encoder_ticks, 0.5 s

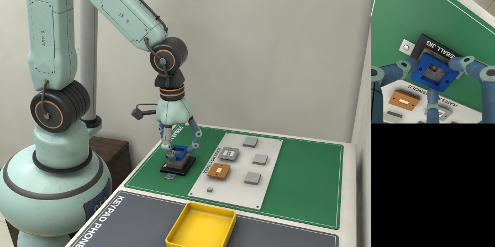R joints -4 -9 134 -1 43 -84, 282 21 50, 1 0 -100, 2 100 0, 50, tips 0 -33 146, 29 16 146, -29 16 146. Torso joints 159. Camera 622 -768 552, -33 83 -45, 94 34 -5
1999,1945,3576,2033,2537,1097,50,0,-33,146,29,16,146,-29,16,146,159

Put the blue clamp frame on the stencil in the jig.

1999,1953,3581,2032,2525,1098,36,0,-28,145,21,13,144,-21,12,145,159
